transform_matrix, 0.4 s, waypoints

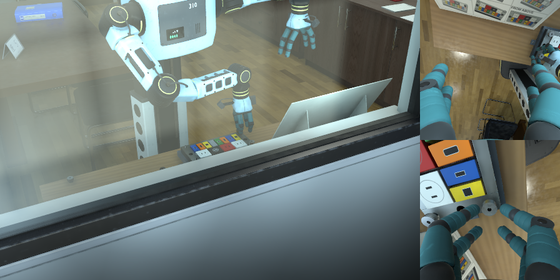R 286 139 65, 4 8 -100, -91 41 0, 27, tips 18 -21 131, 19 21 131, -19 19 131, -19 -19 131. L 322 361 337, 0 0 -100, 0 -100 0, 112, tips 19 66 131, 19 -66 131, -19 -66 131, -19 66 131. Base. Camera 1537 -896 966, -71 49 -51, 59 81 -3
right matrix: -0.413 -0.910 0.039 0.286 -0.907 0.415 0.076 0.139 -0.086 -0.004 -0.996 0.065; gripper: 0.027; thumb: 0.018 -0.021 0.131; index: 0.019 0.021 0.131; middle: -0.019 0.019 0.131; ring: -0.019 -0.019 0.131
left matrix: 1.000 -0.001 -0.001 0.322 -0.001 -1.000 -0.002 0.361 -0.001 0.002 -1.000 0.337; gripper: 0.112; thumb: 0.019 0.066 0.131; index: 0.019 -0.066 0.131; middle: -0.019 -0.066 0.131; ring: -0.019 0.066 0.131
base: 0.000 0.000 0.000

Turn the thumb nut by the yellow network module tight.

right matrix: 0.558 -0.828 -0.052 0.269 -0.826 -0.560 0.070 0.138 -0.087 0.004 -0.996 0.066; gripper: 0.026; middle: -0.019 0.020 0.131; ring: -0.019 -0.021 0.131
left matrix: 1.000 -0.001 0.000 0.322 -0.001 -1.000 -0.002 0.361 0.000 0.002 -1.000 0.337
